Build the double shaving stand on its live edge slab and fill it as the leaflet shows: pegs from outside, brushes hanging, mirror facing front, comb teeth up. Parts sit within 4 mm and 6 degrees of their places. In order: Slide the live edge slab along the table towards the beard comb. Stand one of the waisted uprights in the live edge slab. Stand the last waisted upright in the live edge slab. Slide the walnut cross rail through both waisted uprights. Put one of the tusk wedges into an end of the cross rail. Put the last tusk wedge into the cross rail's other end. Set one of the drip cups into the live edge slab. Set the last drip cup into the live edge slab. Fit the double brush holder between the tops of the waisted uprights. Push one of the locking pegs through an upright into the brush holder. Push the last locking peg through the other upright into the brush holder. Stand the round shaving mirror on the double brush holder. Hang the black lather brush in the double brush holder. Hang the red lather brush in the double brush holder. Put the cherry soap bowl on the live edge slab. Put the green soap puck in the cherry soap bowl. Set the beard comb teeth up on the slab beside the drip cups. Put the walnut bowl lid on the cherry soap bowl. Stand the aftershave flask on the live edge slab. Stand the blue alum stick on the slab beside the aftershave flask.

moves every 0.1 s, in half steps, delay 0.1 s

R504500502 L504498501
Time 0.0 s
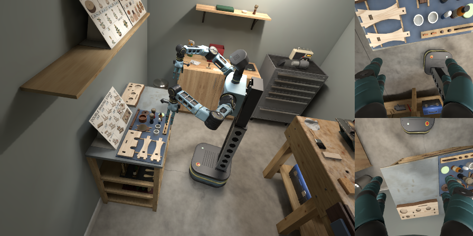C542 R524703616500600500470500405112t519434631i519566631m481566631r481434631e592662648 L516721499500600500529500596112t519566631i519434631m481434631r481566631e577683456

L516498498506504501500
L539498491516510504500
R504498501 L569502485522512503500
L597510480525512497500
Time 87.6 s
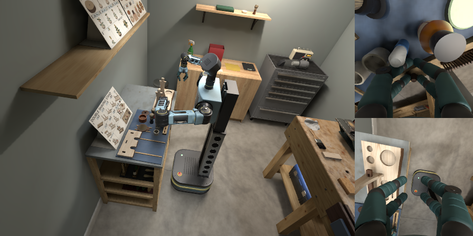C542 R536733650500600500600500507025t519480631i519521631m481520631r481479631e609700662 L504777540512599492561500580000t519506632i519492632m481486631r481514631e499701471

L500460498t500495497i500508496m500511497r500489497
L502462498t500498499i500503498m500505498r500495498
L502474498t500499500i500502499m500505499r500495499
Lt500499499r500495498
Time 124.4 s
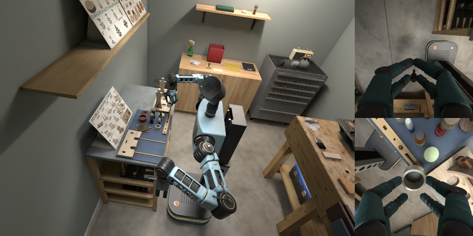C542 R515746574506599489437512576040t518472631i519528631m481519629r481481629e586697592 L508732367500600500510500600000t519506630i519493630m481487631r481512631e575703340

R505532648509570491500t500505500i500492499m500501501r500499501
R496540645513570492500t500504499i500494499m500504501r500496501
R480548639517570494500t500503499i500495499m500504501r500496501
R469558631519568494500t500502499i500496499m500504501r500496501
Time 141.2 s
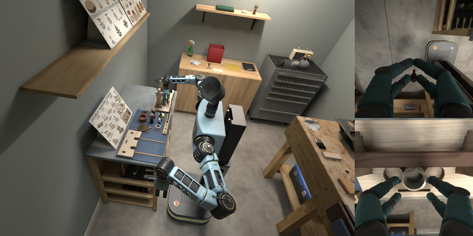C542 R503772614507600499511500599052t518466631i519534631m481534631r481466631e572700593 L508733367500600499510501600000t519506630i519493630m481487631r481512631e574703340

Rt500505500i500495500m500495500r500505500
hold
Rt500505500i500495500m500495500r500505500
Rt500501500i500499500m500499500r500501500
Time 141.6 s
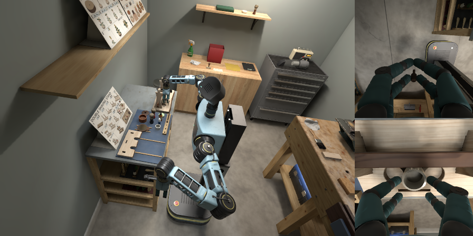C542 R503772614507600499511500599044t518470631i519530631m481530631r481470631e571700593 L508732367500600499510501600000t519506630i519493630m481487631r481512631e574703340

Rt500507498i500490498m500490498r500510498
Rt500513497i500481495m500481495r500519495
R502498500t500517495i500475492m500476492r500524492
R505494509t500513497i500479494m500486495r500514495
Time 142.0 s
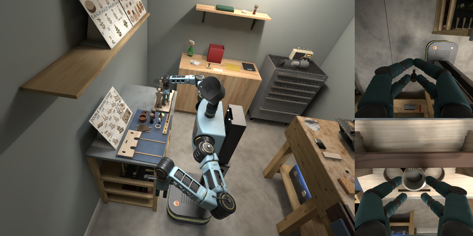C542 R503772614507600499511500599038t518473630i519528631m481514627r481486627e571700593 L508732367500600499510501600000t519506630i519493630m481487631r481512631e574703340

R505490521t500511498i500483496m500497500r500503500
R508490533t500508499i500487498m500507504r500493504
R509494541t500506499i500490498m500510504r500490504
R508498545t500504500i500492499m500510503r500490503
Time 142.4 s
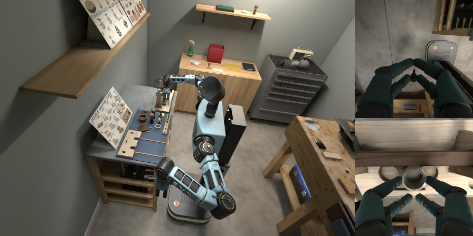C542 R504771618507600499511500599039t518473631i519528631m481512628r481488628e571700593 L508733367500600499510501600000t519506630i519493630m481487631r481512631e574703340

R509500541t500503500i500493499m500508502r500492502
R507500527i500494499m500506501r500494501
Rt500503499i500495499m500505501r500496501
Ri500496499r500497500
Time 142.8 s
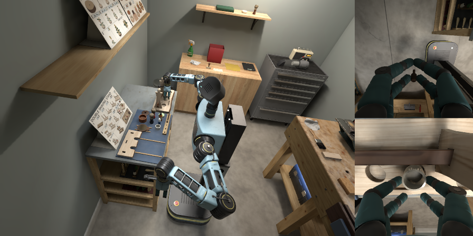C542 R505771625507600499511501599040t518472631i519529631m481522630r481478630e569701593 L508732367500600499510501600000t519506630i519493630m481487631r481512631e574703340

Rr500497501
Rt500502500m500502501
Rm500501500
R500502500
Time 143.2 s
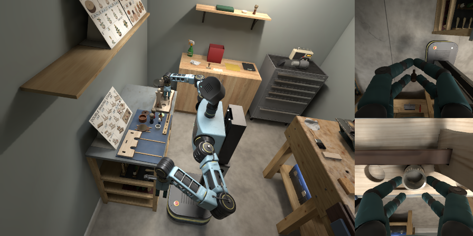C542 R505771625507600499511500599041t518472631i519529631m481524631r481476631e569701593 L508732367500600499510501600000t519506630i519493630m481487631r481512631e574703340

R500506500
R500510500
R502510500
hold
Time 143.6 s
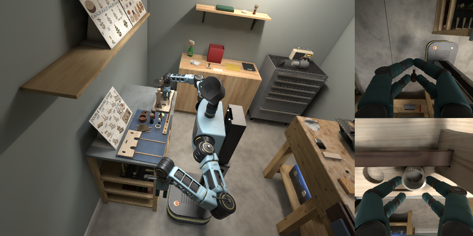C542 R505773625507600499511500599041t518472631i519529631m481524631r481475631e569701593 L508732367500600499510501600000t519506630i519493630m481487631r481512631e574703340

R502502498
hold
hold
R502500498500500498500
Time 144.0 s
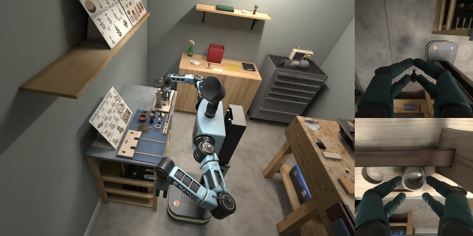C542 R505773625507600499511500599040t518472631i519529631m481524631r481475631e569701593 L508732367500600499510501600000t519506630i519493630m481487631r481512631e574703340

hold
R500498500501500496500
R498498500499500496500
R498498500499500494500
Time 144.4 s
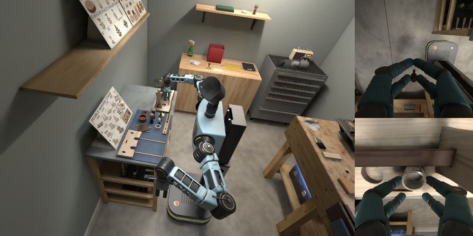C542 R505773625508600499511500599040t518472631i519529631m481524631r481475631e568701593 L508732367500600499510501600000t519506630i519493630m481487631r481512631e574703340

hold
R500500500501500494500i500497500
hold
R500504500501500496500
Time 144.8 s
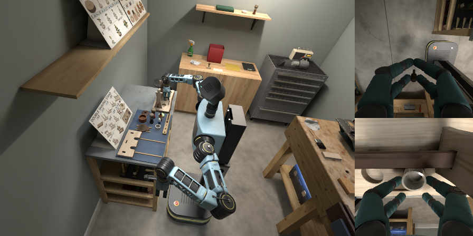C542 R505773625512599498511500599040t518472631i519529631m481524631r481475631e566702593 L508732367500600499510501600000t519506630i519493630m481487631r481512631e574703340

R500506500m500501500
R500506500
hold
Rr500499500
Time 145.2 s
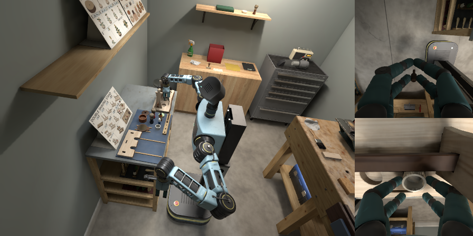C542 R505774625513599498511500599040t518472631i519529631m481525631r481475631e564703592 L508732367500600499510501600000t519506630i519493630m481487631r481512631e574703340

hold
hold
R502498498
hold
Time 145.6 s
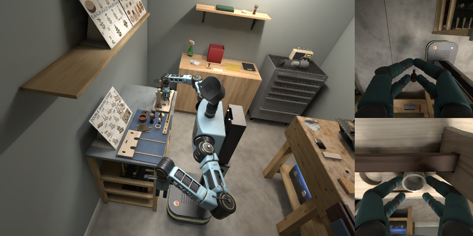C542 R505774625513599499511500599040t518472631i519529631m481525631r481475631e564703592 L508732367500600499510501600000t519506630i519493630m481487631r481512631e574703340

R502500498
R502502498499500504500
R502504498499500506500
R504506501499500506500
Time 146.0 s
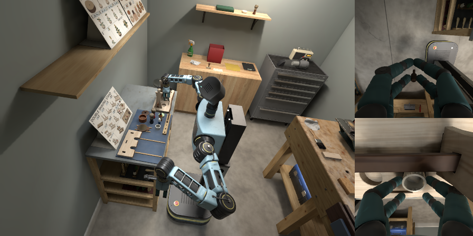C542 R505775625512599498511500599040t518472631i519529631m481525631r481475631e565703592 L508732367500600499510501600000t519506630i519493630m481487631r481512631e574703340

R504506501501500506500
R502504498501500506500
R502504498501500506500
R504504499499500506500
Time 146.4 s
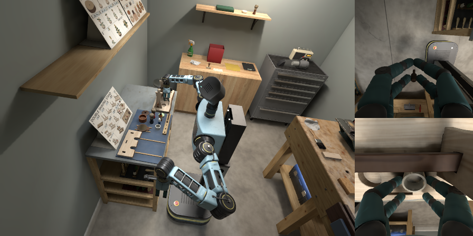C542 R505776625508600499511500599040t518472631i519529631m481525631r481475631e567702593 L508732367500600499510501600000t519506630i519493630m481487631r481512631e574703340

R504504501
hold
R502500498
hold
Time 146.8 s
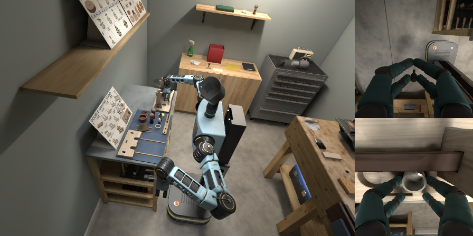C542 R505776625506600499511501599040t519472631i519529631m481525631r481475631e568702593 L508733367500600499510501600000t519506630i519493630m481487631r481512631e574703340

hold
Rt500501500i500499500
Rt500499500i500499500
Rt500498500i500502500m500502500r500498500
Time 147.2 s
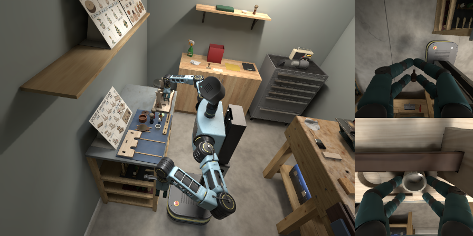C542 R505776625506600499511501599041t519472631i519529631m481525631r481475631e568702593 L508733367500600499510501600000t519506630i519493630m481487631r481512631e574703340

Rt500496500i500504500m500505500r500495500
Rt500494500i500507500m500507500r500492500
Rt500496500i500507500m500506500
Ri500506500
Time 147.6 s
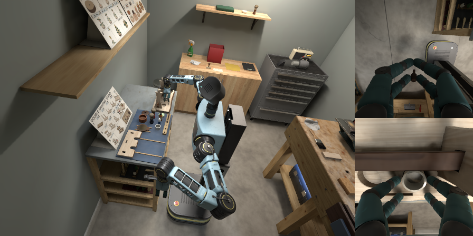C542 R505776625506600499511501599051t519467631i519534631m481531631r481468631e568702593 L508732367500600499510501600000t519506630i519493630m481487631r481512631e574703340

Ri500505500
Rm500502501
hold
Ri500501499
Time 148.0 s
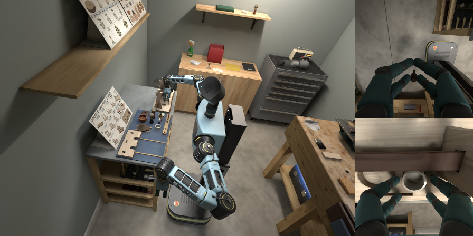C542 R505776625506600499511501599055t519467631i519537631m481533631r481467631e568702593 L508733367500600499510501600000t519506630i519493630m481487631r481512631e574703340

hold
Ri500498500
Ri500496501
R502486500
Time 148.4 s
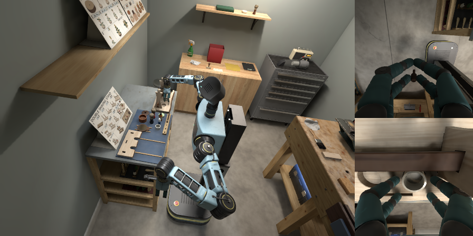C542 R505776625506600499511501599054t519467631i519536631m481534631r481467631e568702593 L508732367500600499510501600000t519506630i519493630m481487631r481512631e574703340

R502464500t500500499i500497500
R502446500
R502438500
R502448500
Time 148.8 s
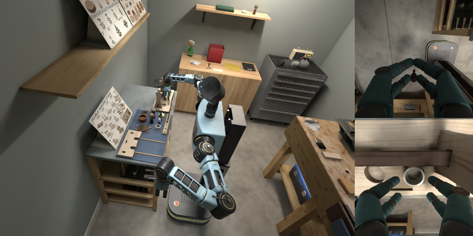C542 R505769625506600499511501599051t519467631i519534631m481534631r481467631e569701593 L508732367500600499510501600000t519506630i519493630m481487631r481512631e574703340

Rt500500501
hold
hold
hold
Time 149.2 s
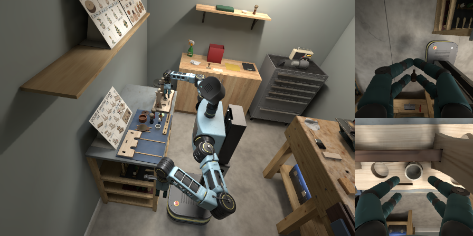C542 R505765625506600499511501599051t519466631i519533631m481534631r481467631e570700593 L508732367500600499510501600000t519506630i519493630m481487631r481512631e574703340

R515486478
R530472455502506500500
R548458425502520500500
R557454400500534500500e583480495
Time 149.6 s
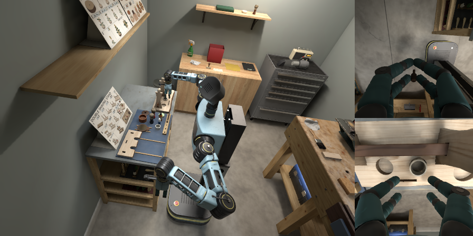C542 R508762620506600499513500599051t519467632i519533631m481534631r481467631e573699593 L508732367500600499510501600000t519506630i519493630m481487631r481512631e574703340

R554458380498544500500e578486490
R543464368496550499500
R528470360496552499500
R514476357496552499500
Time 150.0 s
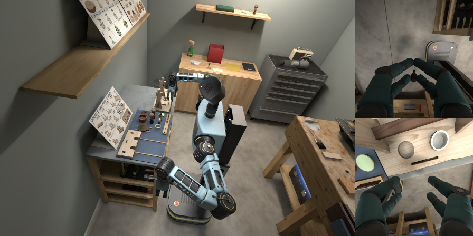C542 R516755599505600499539499592051t519467632i519533631m481534631r481467631e587696591 L508732367500600499510501600000t519506630i519493630m481487631r481512631e574703340

R502482355496550498500
R495488354496550498500
R484494355496552499500
R476500356496552499500
